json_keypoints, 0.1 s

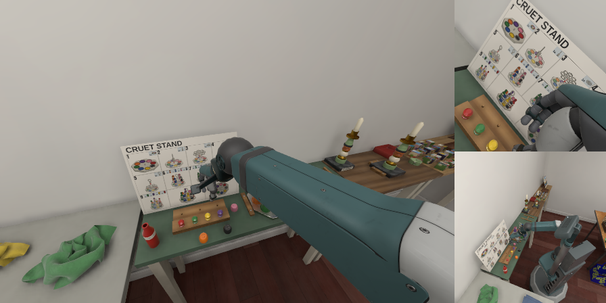R 287 419 190, -5 3 -100, 57 82 -1, 28, tips 15 25 124, 24 69 125, 6 69 125. Base. Camera 19 214 571, 74 38 -55, 46 -89 0
{"arm": {"points": [292.8, 415.6, 310.0, 273.1, 399.2, 190.3, 300.7, 438.8, 190.0], "thumb": [14.8, 25.3, 124.0], "index": [24.2, 68.7, 125.1], "middle": [6.2, 68.6, 124.9]}, "base": [0.0, 0.0, 0.000]}

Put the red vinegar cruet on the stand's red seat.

{"arm": {"points": [255.5, 455.6, 307.7, 234.3, 438.4, 188.4, 258.7, 480.0, 187.8], "thumb": [14.9, 25.5, 124.0], "index": [24.3, 69.1, 125.1], "middle": [6.2, 68.9, 124.9]}}
